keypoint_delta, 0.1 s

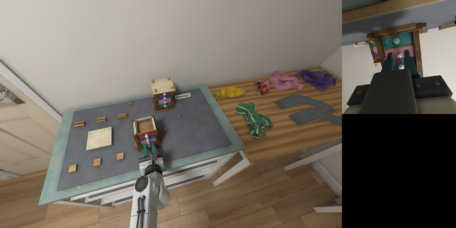R -104 600 258, -25 31 92, -97 0 -26, 25. Base. Camera 680, 0 80 60, 100 0 0

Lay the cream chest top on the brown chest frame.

R507500473500500499500500499 B500500500
